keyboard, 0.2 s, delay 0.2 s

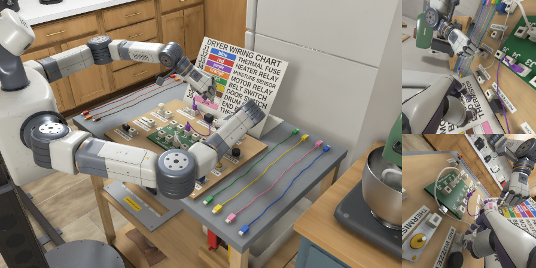R 79 737 1015, 10 97 22, -65 -10 75, 2, tips 14 35 124, 16 59 125, 6 45 63, -10 43 56, -22 42 51. L 17 665 1195, 36 86 35, -70 0 71, 10, tips 15 -29 124, 16 -65 125, 6 -44 74, -10 -40 66, -22 -39 60. Base. Camera 789, -1 57 82, 100 2 0

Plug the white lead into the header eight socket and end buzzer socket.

R> d1 f1 i1 q2 x2
